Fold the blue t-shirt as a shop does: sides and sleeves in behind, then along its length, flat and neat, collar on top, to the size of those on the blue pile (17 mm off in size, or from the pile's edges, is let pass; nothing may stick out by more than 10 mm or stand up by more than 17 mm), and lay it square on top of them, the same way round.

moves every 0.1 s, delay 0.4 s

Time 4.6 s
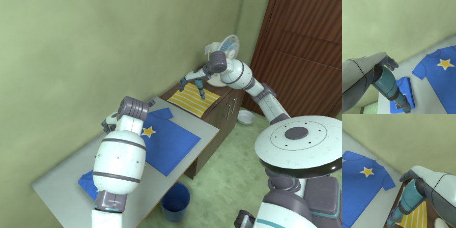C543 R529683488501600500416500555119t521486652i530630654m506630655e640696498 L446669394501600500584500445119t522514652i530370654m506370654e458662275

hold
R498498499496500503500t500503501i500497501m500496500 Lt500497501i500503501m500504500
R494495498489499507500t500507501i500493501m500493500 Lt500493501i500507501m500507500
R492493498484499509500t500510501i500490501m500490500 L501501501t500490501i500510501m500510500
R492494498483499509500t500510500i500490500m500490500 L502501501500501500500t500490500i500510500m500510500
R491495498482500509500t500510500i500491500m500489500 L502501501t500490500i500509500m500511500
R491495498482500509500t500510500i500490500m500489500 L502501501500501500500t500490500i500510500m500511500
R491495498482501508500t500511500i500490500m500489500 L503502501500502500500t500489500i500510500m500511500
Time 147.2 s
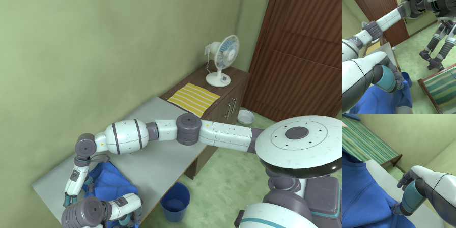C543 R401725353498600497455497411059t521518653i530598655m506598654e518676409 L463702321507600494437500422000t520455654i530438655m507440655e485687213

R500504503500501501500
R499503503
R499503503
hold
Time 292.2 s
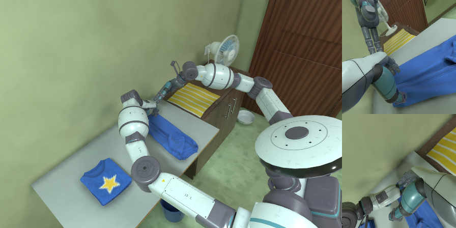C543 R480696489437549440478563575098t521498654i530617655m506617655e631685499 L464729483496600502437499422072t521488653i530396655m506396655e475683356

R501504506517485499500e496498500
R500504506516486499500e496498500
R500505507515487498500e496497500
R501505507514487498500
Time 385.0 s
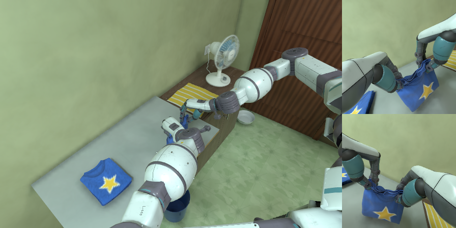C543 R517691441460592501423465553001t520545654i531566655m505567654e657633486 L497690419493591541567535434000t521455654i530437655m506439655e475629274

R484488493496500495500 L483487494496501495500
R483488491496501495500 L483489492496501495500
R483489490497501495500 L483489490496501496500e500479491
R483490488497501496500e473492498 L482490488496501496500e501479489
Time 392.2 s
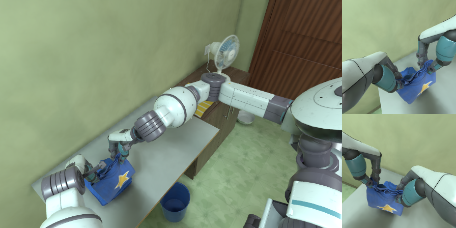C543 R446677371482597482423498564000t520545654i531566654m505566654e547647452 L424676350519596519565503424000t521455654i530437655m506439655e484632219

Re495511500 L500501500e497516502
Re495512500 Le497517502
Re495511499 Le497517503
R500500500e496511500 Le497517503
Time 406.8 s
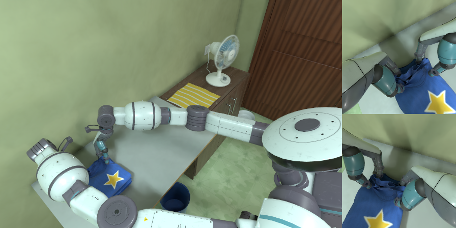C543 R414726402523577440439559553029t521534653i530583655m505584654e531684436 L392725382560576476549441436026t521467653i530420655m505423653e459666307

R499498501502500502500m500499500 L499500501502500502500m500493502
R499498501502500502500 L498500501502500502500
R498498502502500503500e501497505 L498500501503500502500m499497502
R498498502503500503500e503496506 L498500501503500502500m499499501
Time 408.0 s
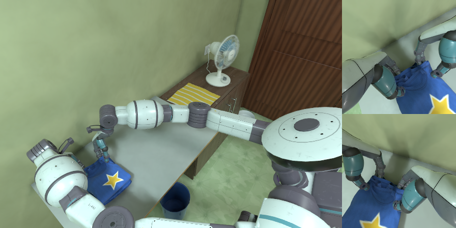C543 R412724405516584448434548557038t521529653i530587655m506587654e533682440 L390723384553583483553452430040t521472653i530413654m505410655e458665299

R499499502505500505500 L497499501506500505500
R499498501505500505500 L498498502506500505500
R500498501505500505500 L499499500506500505500
R501498500505500505500 L501498499505500505500
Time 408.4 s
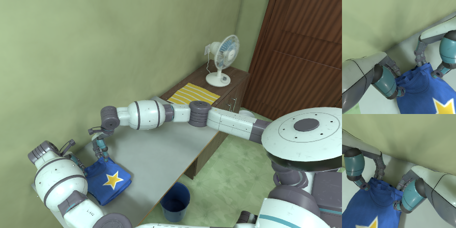C543 R411724406510588454431540561038t521529653i530587655m506587654e535682443 L389723385547588489557460428039t521472653i530413654m505412655e457665294

R502497499505500505500 L502497498505499504500
R503495497504500504500e505495507 L502495497505500504500
R503493497504500504500 L502494496505500504500
R504492497504500504500 L504491496505500504500
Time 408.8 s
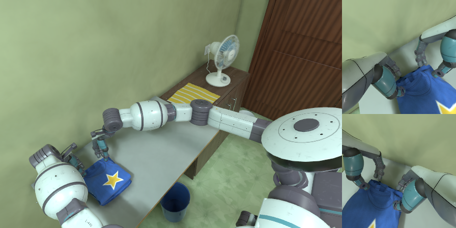C543 R410723407503592461428529563038t521529653i530587655m506587654e537683446 L387723386540591496559471425039t521472653i530413654m505412655e457665286

R505492497504500504500 L505491495505500504500
R505490496504500504500 L504490495505500504500
R505490495504500504500 L504491495504500504500
R505491496504500504500 L504491494504500503500
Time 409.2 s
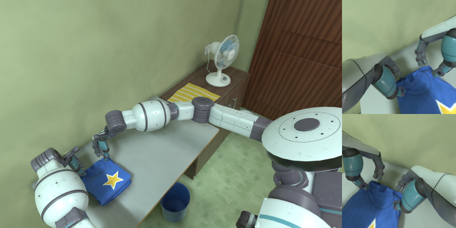C543 R411721406497594467427520565038t521529653i530587655m506587654e539681449 L388720385534594503561480423039t521472653i530413654m505412655e458665278

R505491496503500503500 L504490495504500503500
R504492497503500502500 L503491496503500503500e504496485
R503492496503500502500 L503493497502500502500e503496489
R503494498502500502500 L502495497502500501500e502498492
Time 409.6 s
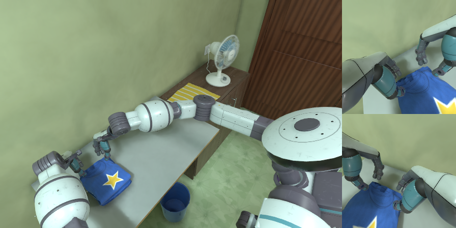C543 R413717404491596473426512566038t521529653i530587655m506587654e541680451 L390716383528595508562489422039t521472653i530413654m505412655e459665269

R502496498 L501496498502500501500
hold
R500500500500500500500
hold
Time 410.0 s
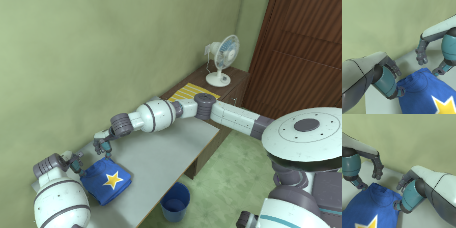C543 R415713403487597478425506566038t521529653i530587655m506587654e542679453 L391713381525596513562494422039t521472653i530413654m505412655e461664263

hold
hold
R501501499 L501501499
R501502498 L503502498
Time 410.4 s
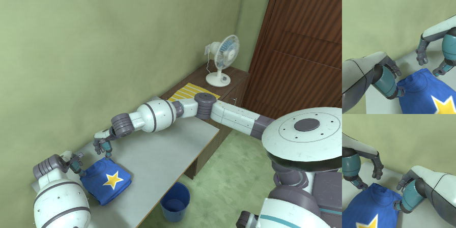C543 R415713403487597478425505566038t521529653i530587655m506587654e542678453 L391712381524596514562496422039t521472653i530413654m505412655e461664261

R502503497501499500500 L505503496500499501500
R502504495501498501500 L506504494500498501500
R503506494501497501500 L508505493500497501500
R504507493501497501500e501500502 L509507493500497501500
R504507494501498500500e502501502 L509507492500498501500
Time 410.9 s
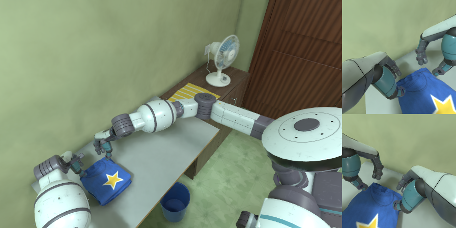C543 R415713403487597478425505566038t521529653i530587655m506587654e542678453 L392713381524596514562496422039t521472653i530413654m505412655e461664261

R504508494501498500500e501502501 L509507493501498501500
R504509493501497501500e501505501 L509507493501498501500
R503508494 L508508494500498501500
R502507496500499500500 L506507495
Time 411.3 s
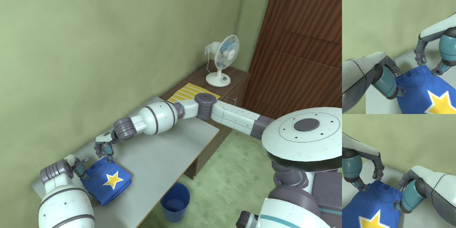C543 R417716400486597479423503563038t521529653i530587655m506587654e543679454 L395715378521597515566497425039t521472653i530413654m505412655e463664255

R502507497500499500500 L504507497500499501500
R501507497 L502506498
R501507499 L501506499500500500500
R500506499 L500506500
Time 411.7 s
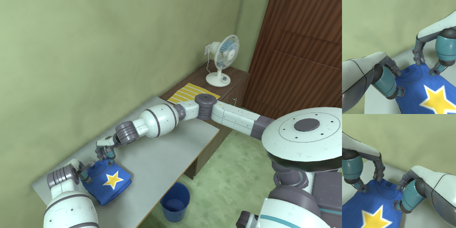C543 R418719397486597480421501561038t521529653i530587655m506587654e543681455 L398718375519597516568499427039t521472653i530413654m505412655e464665250

R500507500 L500506500
R500507499 L501506500
R500506499 L501506499
R500505499 L501506500
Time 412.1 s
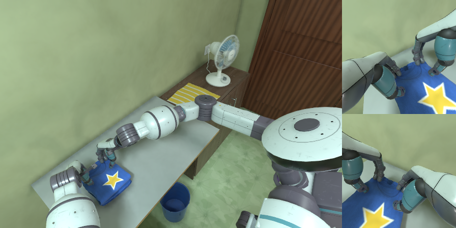C543 R418722397486597480420501560038t521529653i530587655m506587654e544683455 L399721374519597516568499427039t521472653i530413654m505412655e465666248

R500505500 L500504500
R500504500 L500503500t500499500
R500503500 L500502500
hold
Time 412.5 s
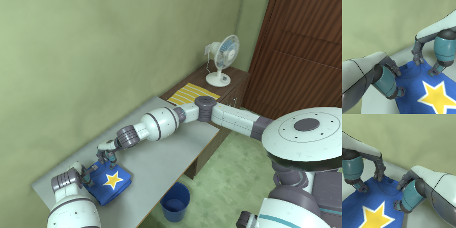C543 R418725396486597480420501560038t521529653i530587655m506587654e544684454 L399723374519597516568499427039t521472653i530413654m505412655e465667248

hold
hold
hold
hold
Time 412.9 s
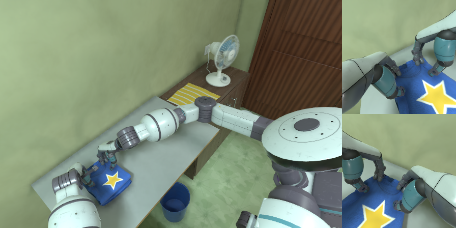C543 R418726396486597480420501560038t521529653i530587655m506587654e544685454 L399725374519597516568499427038t521471653i530413654m505412655e465667248

R500500501
R499500501 L499501501t500501500
R498500501 L498501501
R498500501 L498500502e500496501
R498500502 L498500502
R498500502 L498500502
R498500502 L498501501t500499500
R498501502 L497501501
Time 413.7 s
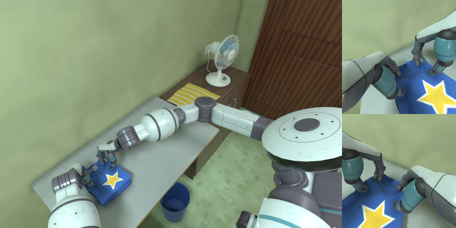C543 R418726397486597480420501560038t521529653i530587655m506587654e544685454 L399725374519597516568499427039t521472653i530413654m505412654e465668248

L498501501
R499500501 L498501501
R499500501 L499500501
Lt500499500
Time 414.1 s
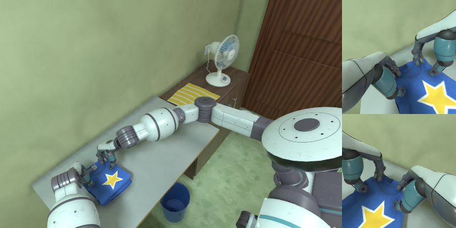C543 R417726397486597480420501560038t521529653i530587655m506587654e543685454 L398724375519597516568499427039t521472653i530413654m505412654e465667249

hold
hold
hold
Lt500498500
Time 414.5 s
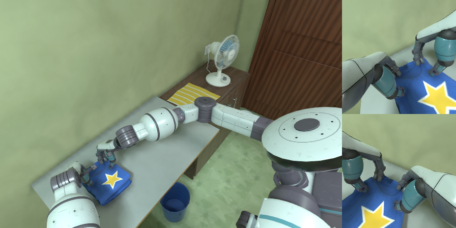C543 R417726398486597480420501560038t521529653i530587655m506587654e543685454 L398725375519597516568499427039t521472653i530413654m505412654e464667250

R500501500
R499502501 L499501500
R499502501 L499502501
hold
R499501501 L499501501
R498500502 L498500501
R498500502 L497500502t500500499
R497500502e499496500 L497501502
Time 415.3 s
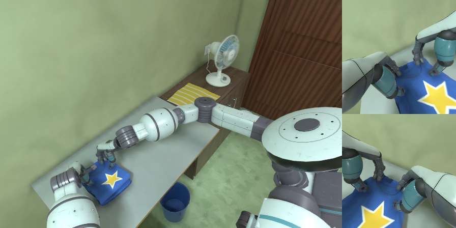C543 R417727398486597480420501560038t521529653i530587655m506587654e543686454 L398725375519597516568499427038t522471653i530413654m505412654e464667250

R497501502 L497501502
R498500502 L497500502
R498501502 L497500503
R498500503 Lt500495500i500503500m500502500
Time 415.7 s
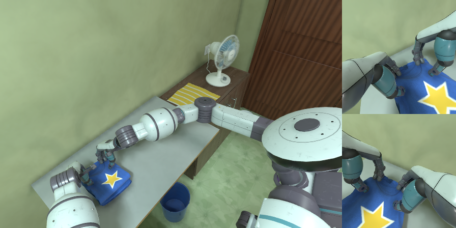C543 R416727399486597480420501560038t521529653i530587655m506587654e543686454 L397725376519597516568499427038t522471653i530413654m505412654e464667251

R498501502 L498500502t501491499i500506499m500504499
R498500501 Lt501488498i500507499m500504499
L499500501t500493499m500503499
Lt499499500i500501500
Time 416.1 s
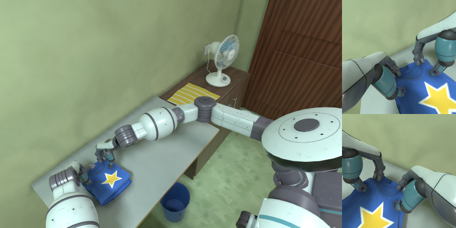C543 R415727399486597480420501560038t521529653i530587655m506587654e543685454 L396725377519597516568499427039t522472653i530413654m505412654e464667252

Lt499502501
Lt499503501i500498501m500501501
Lt500503501
hold
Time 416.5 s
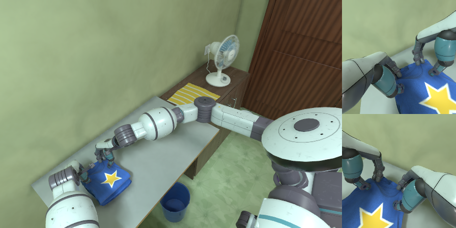C543 R415727400486597480420501560038t521529653i530587655m506587654e543685453 L395725377519597516568499427023t523461651i530420653m506416654e463667253

Li500501500m500501500
Li500501500
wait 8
R500499501
R500498501 L500498500
R500496500 L500496500
R500495500 L500494500
R500493500 L500493500
R500492500 L500492500t499505500i500496500m500496500
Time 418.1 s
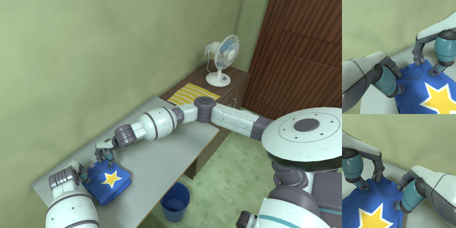C543 R415727400486597480420501560038t521529653i530587655m506587654e543685453 L395725377519597516568499427026t522464653i530419654m506418654e463667253

R500491500 L500492500t499506500i500494500m500494500
R500491500 L500492500
R501491500 L500491499
R503490500 L501490498
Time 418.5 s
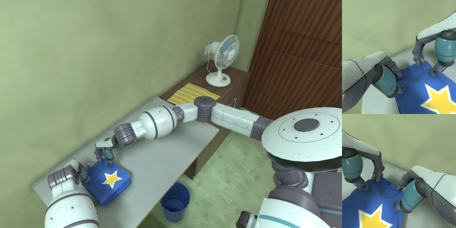C543 R415724400486597480420501560038t521529653i530587655m506587654e543684453 L395723377519597516568499427026t522465653i530419654m506418654e463667253

R505489500 L501489495e501493497
R507488500 L502488493e503492493
R509487500 L502486491
R510487499e504490506 L502487490
